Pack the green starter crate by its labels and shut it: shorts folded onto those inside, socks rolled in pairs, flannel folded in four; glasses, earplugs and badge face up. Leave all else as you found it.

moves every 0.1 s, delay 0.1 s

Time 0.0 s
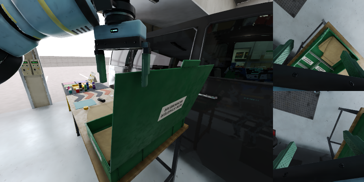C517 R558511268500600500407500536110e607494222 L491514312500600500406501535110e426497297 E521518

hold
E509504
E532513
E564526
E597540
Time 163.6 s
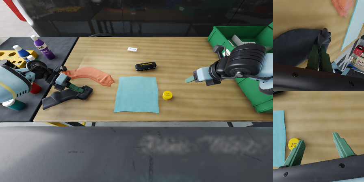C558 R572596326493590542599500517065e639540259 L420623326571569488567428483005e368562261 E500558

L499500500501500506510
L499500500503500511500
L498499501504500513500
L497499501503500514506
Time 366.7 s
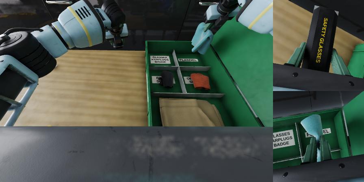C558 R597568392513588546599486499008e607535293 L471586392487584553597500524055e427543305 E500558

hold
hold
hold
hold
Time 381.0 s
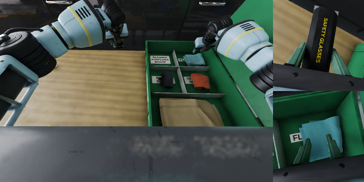C558 R604603396513588545599486498035e604551294 L471586392487584553597500524055e427543305 E500558

R498499500500500501503
R500500500
hold
hold
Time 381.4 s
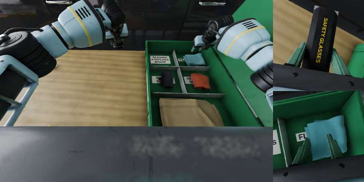C558 R602602396510589545599489498038e604551294 L471586392487584553597500524055e427543305 E500558

hold
R495510500500500499500
R490520501500500497500
R488524501500500497500
R488523501500500497500
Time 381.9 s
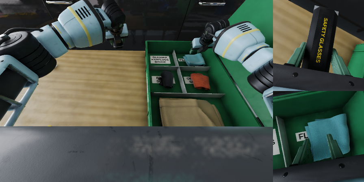C558 R600607396512588545599487498038e602553295 L471586392487584553597500524055e427543305 E500558

R489524501500500497500
R489522501500500497500
R493519500
R498515500
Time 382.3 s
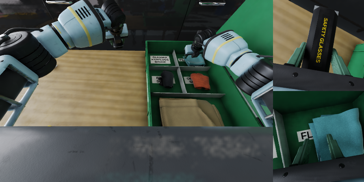C558 R595617397516588545599483498038e597557296 L471586392487584553597500524055e427543305 E500558

R501513500
R500513500
R500508500
R500502500500500500492
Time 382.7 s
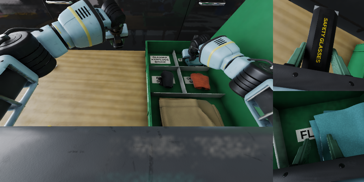C558 R594623397516588545598483498038e595560297 L471586392487584553597500524055e427543305 E500558

R501502500
R503502500500500501492
R503502500
R503502500500500501493
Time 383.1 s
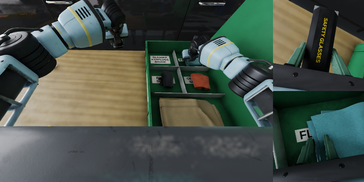C558 R595623397516588545598483497025e595560297 L471586392487584553597500524055e427543305 E500558

R504502500500500501500
R504502499500500502494
R505502499
R505503499499500501494
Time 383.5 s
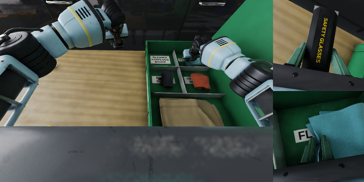C558 R596623397515588546599484498014e596560296 L471586392487584553597500524055e427543305 E500558

R505503499499500501500
R505504499
R503504499500500501495
R502503499
